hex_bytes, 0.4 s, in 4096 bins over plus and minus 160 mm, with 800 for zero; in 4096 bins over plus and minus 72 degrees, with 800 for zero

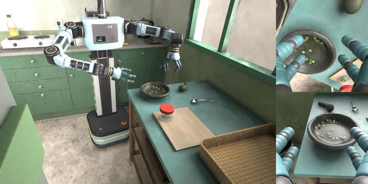R -37 477 1045, 89 32 31, 33 0 -94, 88, tips 19 -52 132, 19 52 131, -19 53 131, -19 -52 131. L 246 464 1123, -4 100 -6, 83 0 -56, 59, tips 19 38 131, 19 -37 131, -19 -37 131, -19 37 131. Base. Camera 633, 1 50 87, 100 -2 0

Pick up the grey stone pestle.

801800804800800800376800800800800800800800800800800800800B22AD58CC8037C17F16F7800800800800800800800800800800800800800800800
